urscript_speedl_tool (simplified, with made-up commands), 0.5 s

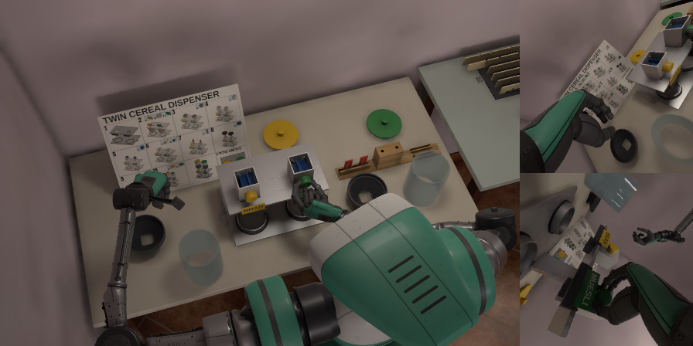R 98 1520 845, -27 0 96, -95 -14 -27, 26, tips 16 25 124, 23 66 126, 6 66 125, -11 43 56, -22 42 51. L -284 1398 738, -1 100 0, -16 0 -99, 11, tips 15 -34 124, 24 -60 126, 6 -60 125, -10 -40 66, -21 -39 59. Base. Camera 2464, -2 86 50, 100 2 0

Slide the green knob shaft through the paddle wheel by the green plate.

right: speedl(in_tool([0.001, 0.000, 0.005, 0.00, 0.00, 0.00]), a=5)
right: rq_move(227)
right: set_thumb([-0.003, 0.000, 0.001])
right: set_index([0.001, 0.002, 0.000])
right: set_middle([0.000, 0.000, 0.000])
right: set_ring([0.000, 0.000, 0.000])
right: set_little([0.000, 0.000, 0.000])
left: speedl(in_tool([0.000, 0.000, 0.000, 0.00, 0.00, 0.00]), a=5)
left: rq_move(223)
left: set_thumb([0.000, 0.000, 0.000])
left: set_index([0.000, 0.000, 0.000])
left: set_middle([0.000, 0.000, 0.000])
left: set_ring([0.000, 0.000, 0.000])
left: set_little([0.000, 0.000, 0.000])
set_base([0.000, 0.000, 0.000])
